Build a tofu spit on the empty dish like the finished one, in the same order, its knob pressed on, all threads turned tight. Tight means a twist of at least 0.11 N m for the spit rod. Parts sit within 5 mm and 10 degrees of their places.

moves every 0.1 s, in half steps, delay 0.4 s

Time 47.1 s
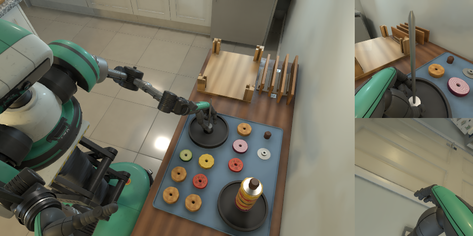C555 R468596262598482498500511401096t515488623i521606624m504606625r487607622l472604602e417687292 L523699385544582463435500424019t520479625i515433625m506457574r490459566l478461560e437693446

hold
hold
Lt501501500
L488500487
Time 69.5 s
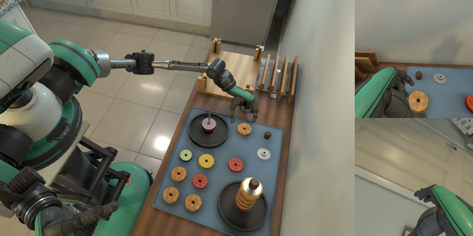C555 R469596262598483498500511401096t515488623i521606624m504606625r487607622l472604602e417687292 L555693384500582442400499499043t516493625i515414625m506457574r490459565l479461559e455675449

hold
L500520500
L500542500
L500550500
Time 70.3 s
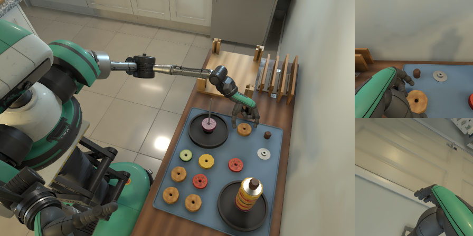C555 R468596262598482498500510401096t515488623i521606624m504606625r487607622l472604602e417688292 L556701383500582442400500500043t516494625i515414625m506457574r490459565l479461560e455677445

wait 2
Li500503500
Lt500497500i500505500
Li500505500
Li500505500
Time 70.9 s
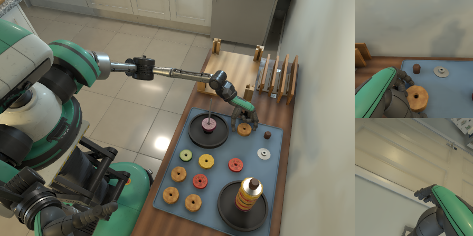C555 R468596262598482498500510401096t515488623i521606624m504606625r487607622l472604602e417687292 L556705382500582442400500500043t516494625i515414625m506457574r490459565l479461560e455679445

Lt500497500i500505500
Li500505500
Lt500497500i500505500
Lt500501500i500501500
Lt500496499i501505499m500500499l500499499
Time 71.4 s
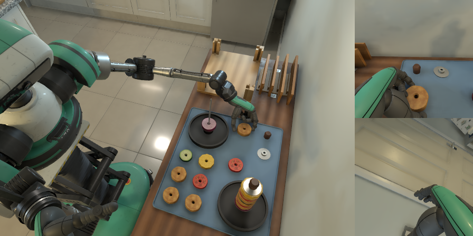C555 R468596262598482498500510401096t515488623i521606624m504606625r487607622l472604602e417688292 L556705382500582442400500500038t516491625i515419625m506457574r490459565l479461560e455679445

Lt500493499i501507499m500500497r500500497l501500497
L498496500l501500497
L498476500t500492500i500507500m500500497r500500497l501500497
L496452503t500492500i500508499m500500497r499500497l500500497
L491426505500496500500m500500497
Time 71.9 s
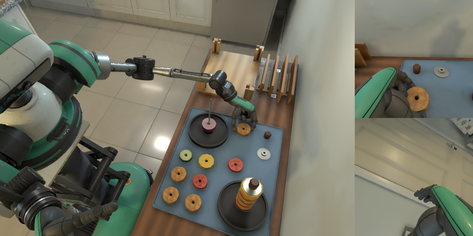C555 R468596262598482498500510401096t515488623i521606624m504606625r487607622l472604602e417688292 L556705382500582442400500500035t515490625i515423625m506457574r490459565l479461559e455679445

L483410506500494500500m500500497r500500497l500499498
L477400507500492500500
L473398508500490502500t501492499m500500497r500499498l500499499
L469396506500486502500
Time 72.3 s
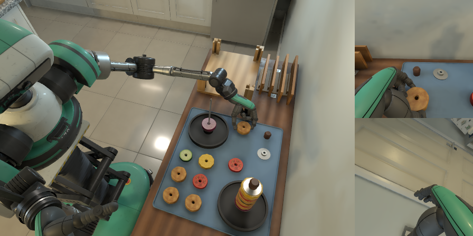C555 R468596262598482498500510401096t515488623i521606624m504606625r487607622l472604602e417688292 L556700383500582442400500500032t515488624i515425626m506457570r490459562l479461555e455677446

L466394502500484500500m500499498l500499499e507464519
L459398495500478500500r500499499
L455402492500474500500
L448406489500472500500
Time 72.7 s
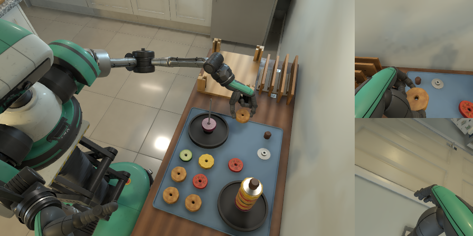C555 R468596262598482498500510401096t515488623i521606624m504606625r487607622l472604602e417688292 L552681384504582443400500494031t515487624i515426625m506457566r490459559l479460553e455672450

L440416490500474502500
L421452496500484502500
L410490506
L420508506
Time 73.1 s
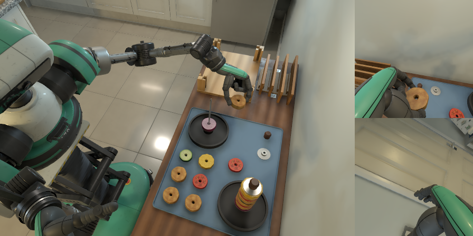C555 R468596262598482498500510401096t515488623i521606624m504606625r487607622l472604602e417688292 L544659384513582444402500478030t516486624i515426625m506456564r490458558l478459552e457666453

L442510504
L470508500t500493500i501508499
hold
L500500498
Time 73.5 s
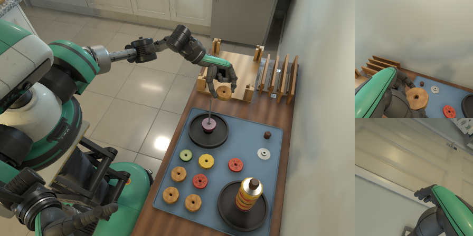C555 R468596262598482498500511401096t515488623i521606624m504606625r487607622l472604602e417688292 L528649383520582446406500465030t516486624i515426625m506456564r490458558l478459552e456663456

hold
L500500500
L500512500
L502524500
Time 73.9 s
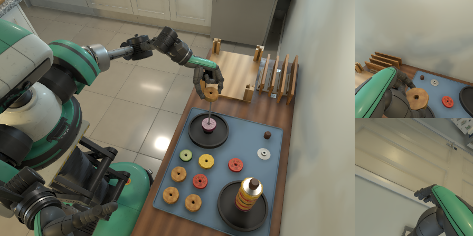C555 R468596262598482498500510401096t515488623i521606624m504606625r487607622l472604602e417688292 L521650384520582446406500466029t516486624i515427625m506456564r490458558l478459552e452663460

L502530500
L502536500
L500558500e474508519
L498580500
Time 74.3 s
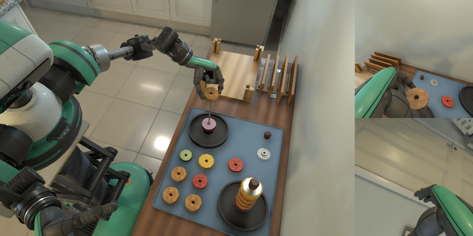C555 R468596262598482498500510401096t515488623i521606624m504606625r487607622l472604602e417687292 L521651383519582446406500466029t516486625i515427625m506456564r490458558l478459552e452663460

L498594500
L500596500
L500596500
L500590500
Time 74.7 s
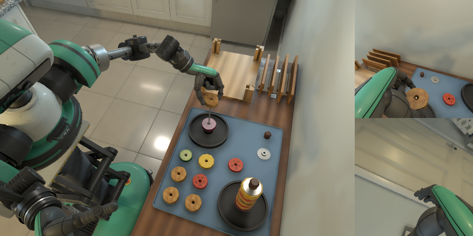C555 R468596262598482498500510401096t515488623i521606624m504606625r487607622l472604602e417688292 L521660383519582446406500466029t516486625i515427625m506456564r490458558l478459552e448665463

L498570500
L498548500
L498522500
L500506500
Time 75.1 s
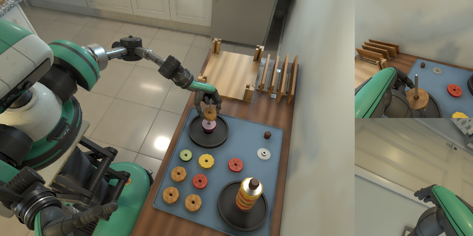C555 R468596262598482498500510401096t515488623i521606624m504606625r487607622l472604602e417688292 L521680383519582446406500466029t516486625i515427625m506456564r490458558l478459552e441669467

hold
hold
L499498504t500494499i501505499
L495496511t500498500i500502500
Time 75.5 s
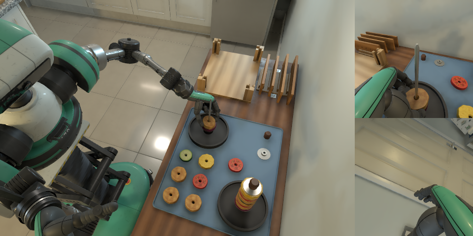C555 R468596262598482498500510401096t515488623i521606624m504606625r487607622l472604602e417687292 L521691383519582446406500466029t516486625i515427625m506456564r490458558l478459552e437672467

L493490521t500501500i500499500e489472522
L492480533t500502500i500499500e484458530
L508464543500498500500t500502500i500498500e489454528
L532452544t500503500i500495500m500500502r500500501l500500501e504464514
L566452530500498500500t500507500i500489500m500501505r500500503l500500503
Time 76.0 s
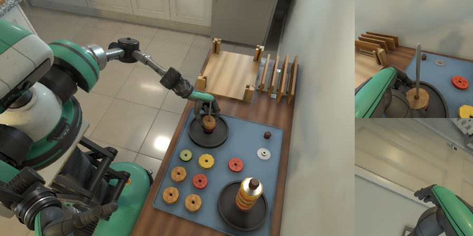C555 R468596262598482498500511401096t515488623i521606624m504606625r487607622l472604602e417688292 L521691384519582446406500466029t516486624i515427625m506456564r490458558l478459552e437672468

L590460508500498500500t500505500m500500506r500501504l500500503
L594462480500496500500t500502500i500494500m500500506r500500504l501502505
L585462457500492500500m500500504r500500503l501502503
L568462431502490498500m500500503l501501503
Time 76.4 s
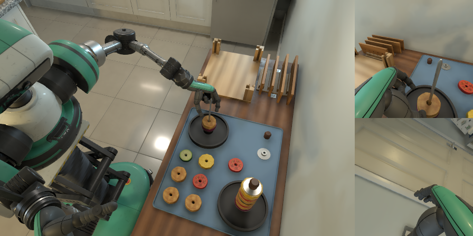C555 R468596262598482498500510401096t515488623i521606624m504606625r487607622l472604602e417688292 L523684392520582446406500465033t516488625i515424625m506456565r490458558l478459553e435663473

L551464413502490498500t499500500r500500502l500500502
L538470402502488498500m500500501
L529480397500488498500r500501501
L515504397500488498500r500501501
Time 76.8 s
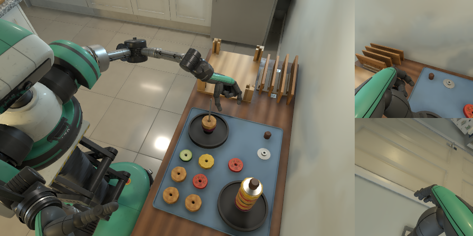C555 R469596262598483498500510401096t515488623i521606624m504606625r487607622l472604602e418688292 L542676390521582446407499463042t516492625i515415625m506456572r490458563l479461558e449669460

L501528403500490498500e521508429
L483556417500492500500r500501501e504518453
L471572433
L463584446500498500500
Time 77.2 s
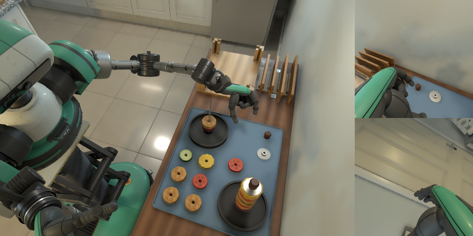C555 R468596262598482498500511401096t515488623i521606624m504606625r487607622l472604602e418687292 L551670371525582448410500456042t515493625i515415625m506456574r490459565l479461560e463671439

L462582455
L469566464
L479544475
L488522487
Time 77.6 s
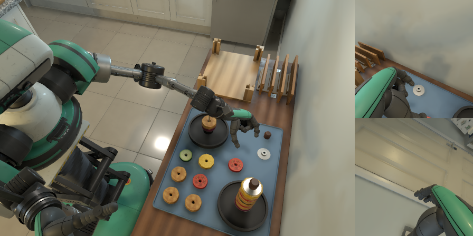C555 R468596262598482498500511401096t515488623i521606624m504606625r487607622l472604602e417688292 L549680353528582450413499451042t515493625i515415625m506456574r490460566l479461560e465674427

hold
hold
hold
hold
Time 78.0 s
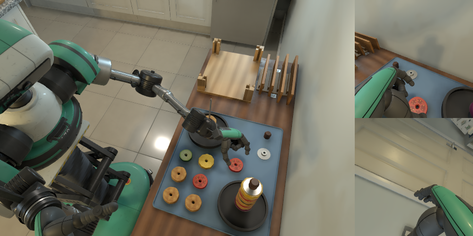C555 R468596262598482498500511401096t515488623i521606624m504606625r487607622l472604602e417687292 L543694345528582450413500451042t515493625i515415625m506456574r490460566l479461560e461681425

hold
L500496502
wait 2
L500500500
hold
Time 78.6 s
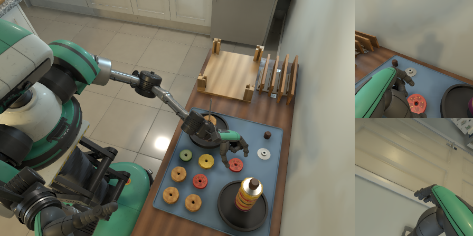C555 R468596262598482498500510401096t515488623i521606624m504606625r487607622l472604602e417688292 L542695345528582450413500451042t515493625i515415625m506456574r490460566l479461560e461682425

L500504500
L500522500
L500542500
L500548498
L500542498e492508503
L500524500
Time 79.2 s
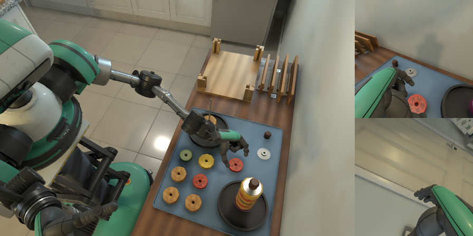C555 R468596262598482498500510401096t515488623i521606624m504606625r487607622l472604602e417688292 L542695345528582450413500451042t515493625i515415625m506456574r490460566l479461560e461682425

hold
hold
L500500500
Lt500498500i500503500
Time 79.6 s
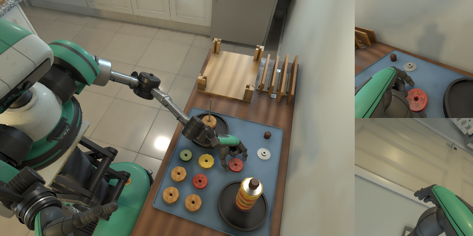C555 R468596262598482498500510401096t515488623i521606624m504606625r487607622l472604602e417687292 L542704345528582450413500451042t515493625i515415625m506456574r490460566l479461560e459684425

Lt500496500i500505500
Li500505500
Lt500496500i500505500
Lt500497500i500505500
Lt500497500i500505500
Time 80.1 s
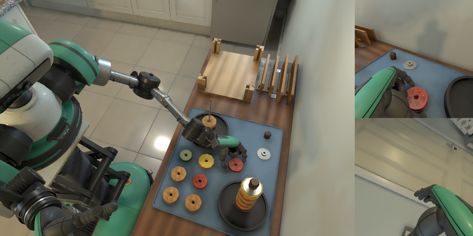C555 R468596262598482498500510401096t515488623i521606624m504606625r487607622l472604602e417688292 L542705345528582450413500451040t515492625i515416625m506456574r490460566l479461560e458684425

Lt500496500i499500500
Lt500497500i500503500
Lt501494499i501507499m500500497r500500497l500500497
Ll501500497
L498496500t501493499i501509499m500500497r500500497
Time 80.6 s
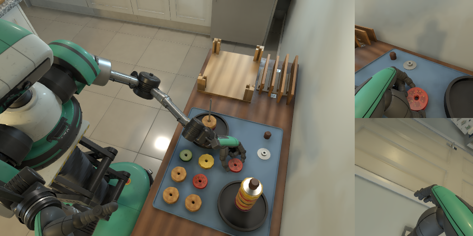C555 R468596262598482498500510401096t515488623i521606624m504606625r487607622l472604602e417688292 L542705345528582450413500451033t515487625i515422625m506456574r490460566l479461560e458684425

L498474502m500500497r500500497l501499498
L497450504t500492499m500500497r500500497l500500498
L489424511i500506499m500500497r500500497l500500498
L482406518500504500500m500500497r500499497l500500498e516474518
L479396525500506500500e517468524
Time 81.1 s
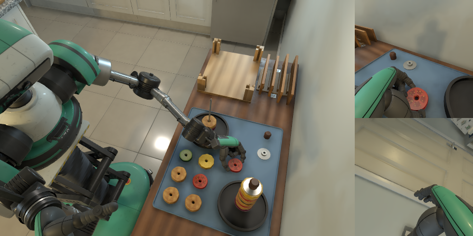C555 R468596262598482498500510401096t515488623i521606624m504606625r487607622l472604602e417688292 L542705345528582450413500451031t515486624i515424625m506456571r490460563l479461557e458684425

L475394527500506500500t500494500i501507499m500499498l500499498e515466524
L474394532500506500500m500499498r499499499
L475396538500506500500
L478398545
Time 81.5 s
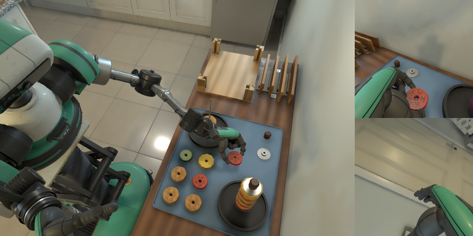C555 R468596262598482498500510401096t515488623i521606624m504606625r487607622l472604602e417688292 L540691347528582450413500451029t515485624i515425625m506456567r491460559l479460554e461681427

L478402551500504502500
L474414564500506502500t500492499i500507499r500499499
L470432577500508500500e489472558
L461460590500510500500
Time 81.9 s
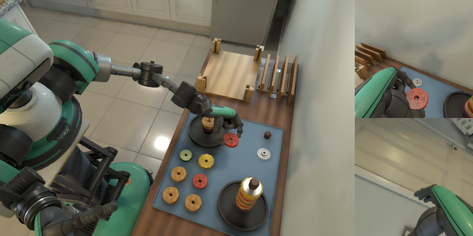C555 R468596262598482498500510401096t515488623i521606624m504606625r487607622l472604602e417688292 L535669354526582449411500455029t515485624i515426625m506455565r490459558l479459552e464674432

L458486594500512500500
L462502578500512502500
L473508552500508502500
L485506524
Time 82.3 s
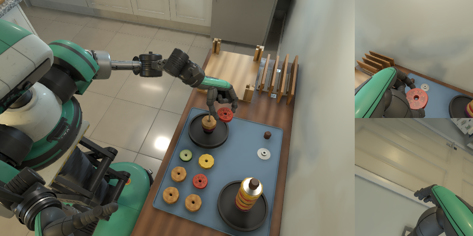C555 R468596262598482498500511401096t515488623i521606624m504606625r487607622l472604602e417688292 L529651367524582448409500458028t515484624i515426625m506455564r490458557l478459552e464668440

hold
L500500500
hold
L500502502
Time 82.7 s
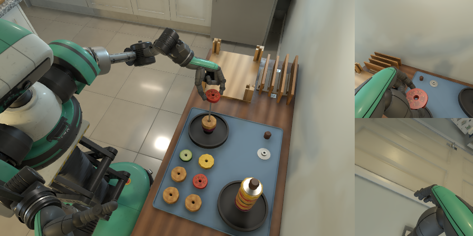C555 R468596263598482498500510401096t515488623i521606624m504606625r487607622l472604602e417688292 L521650383520582446406500465028t514484624i514426625m506455564r490458557l478459552e454667455

L500512500
L502524498
L502538498
L500550500
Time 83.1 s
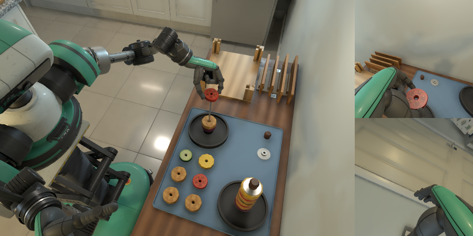C555 R468596262598482498500511401096t515488623i521606624m504606625r487607622l472604602e417688292 L521650383520582446406500466028t514484624i515426625m506455564r490458557l478459552e453667456

L498574500
L500596500
L500606500
L500602500
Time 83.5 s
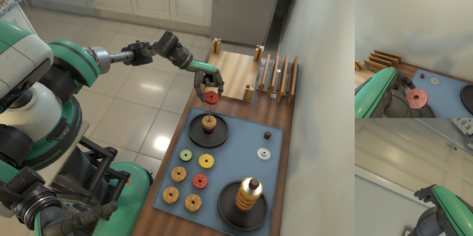C555 R468596262598482498500510401096t515488623i521606624m504606625r487607622l472604602e417688292 L521655383519582446406500465027t514484624i515427625m506455564r490458557l478459552e451669457

L498582500
L498558500
L500528500
L500510500
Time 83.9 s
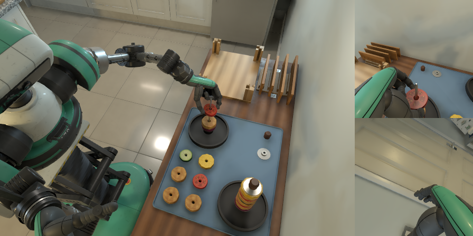C555 R468596262598482498500510401096t515488623i521606624m504606625r487607622l472604602e417688292 L521674383520582446406500466027t514484624i515427625m506455564r490458557l478459552e443675461

hold
hold
L499498504500502500500t500495500i501505500
L495496511t500498500i500502500
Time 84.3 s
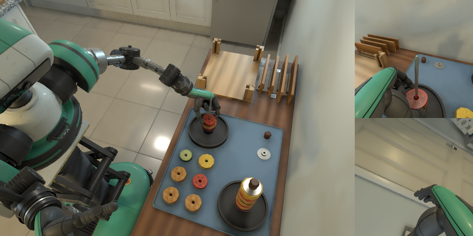C555 R468596262598482498500510401096t515488623i521606624m504606625r487607622l472604602e417687292 L521687383520582446406500465027t514484624i515427625m506455564r490458557l478459552e437679463

L491488523500500500500t500501500i500499500
L487472536t500501500
L486442532t500502500i500498500e495466527
L488416516t500505500i500493500m500501503r500500502l500500502e518460514
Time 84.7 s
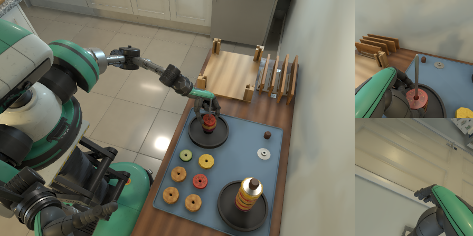C555 R468596262598482498500510401096t515488623i521606624m504606625r487607622l472604602e417688292 L521687384519582446406500466027t514484624i515427625m506455564r490458557l478459552e437679463

L497400490t500509500i500488500m500501506
L502396467t500507500m500501507r500502506l500501505
L504396455m500500506r500500504
L501402447r500499503l500500503
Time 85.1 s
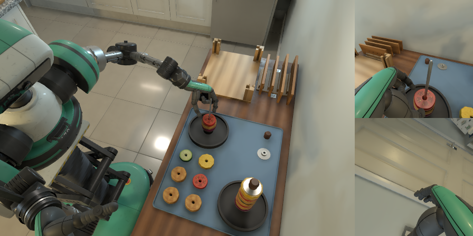C555 R468596262598482498500510401096t515488623i521606624m504606625r487607622l472604602e417688292 L519681389520582446406500466029t515485624i515425625m506455564r490458557l478459552e434674468

L487424431m500500502r500500502l500500502
L473452417r500500502
L458494411
L450530412r500501501
